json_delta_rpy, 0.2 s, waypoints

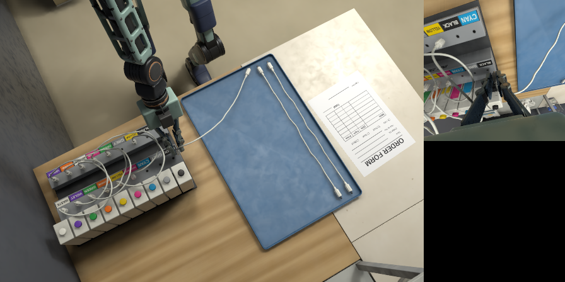R 545 -192 127, 46 -2 -89, -1 100 -3, 12. Base. Camera 827 -225 1160, -23 12 -96, 45 89 0

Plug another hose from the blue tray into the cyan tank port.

{"arm": {"position": {"x": 0.7, "y": -38.5, "z": 0.0}, "rotation": {"roll": -0.3, "pitch": -0.3, "yaw": -0.4}, "grip": 0.00}, "base": {"forward": 0.0, "left": 0.1, "turn_left": 0.0}}
